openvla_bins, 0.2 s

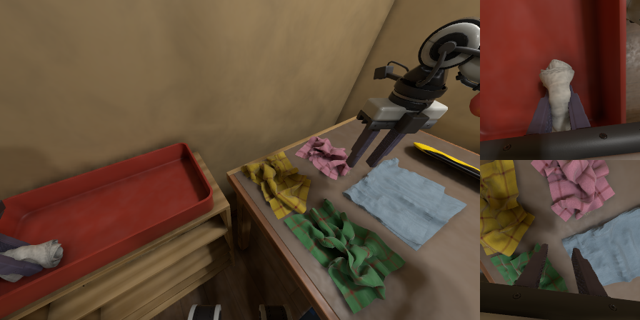R 327 4 429, 0 70 71, 100 -1 0, 45. L -475 236 368, 1 71 71, 50 61 -61, 21. Base. Head 0 45. Camera 1229, 0 -71 -71

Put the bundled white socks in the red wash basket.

128 128 128 128 128 128 90 127 129 129 128 128 128 80 128 128 128 128 128
